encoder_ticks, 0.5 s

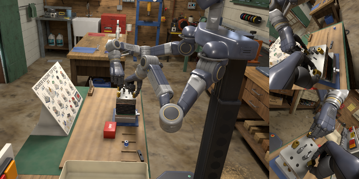R joints 26 73 -68 75 99 -88 -59, 485 -43 198, 0 -1 -100, -27 96 -1, 5, tips 14 31 124, 16 59 125, 6 44 72, -10 40 64, -21 39 58. L joints 40 62 -73 119 61 -82 14, 401 41 198, 0 1 -100, -60 80 1, 4, tips 16 -34 123, 16 -62 125, 7 -44 71, -10 -40 63, -21 -39 56. Torso joints 641. Base. Camera 456 1158 722, -4 -91 -41, -100 2 6
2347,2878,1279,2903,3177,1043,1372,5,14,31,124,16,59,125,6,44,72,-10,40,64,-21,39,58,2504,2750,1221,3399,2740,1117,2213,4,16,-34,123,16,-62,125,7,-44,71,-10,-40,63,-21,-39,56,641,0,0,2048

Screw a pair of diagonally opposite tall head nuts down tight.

2432,2767,1283,3215,2731,1145,2149,0,17,45,119,18,45,119,6,44,68,-10,40,60,-20,39,55,2415,2812,1274,3123,3158,1024,1460,0,16,-47,119,18,-47,120,7,-44,67,-9,-40,59,-21,-39,53,641,0,0,2048
